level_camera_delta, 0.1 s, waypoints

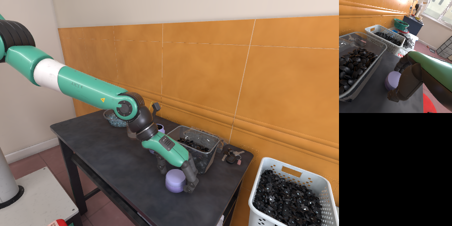R 34 392 399, 10 98 15, 83 0 -56, 73, tips 21 11 153, 30 104 155, 6 105 155. Camera 428, 1 40 92, 100 -3 0

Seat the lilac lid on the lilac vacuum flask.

R500500500500501500502t500498500i500501500m500500500
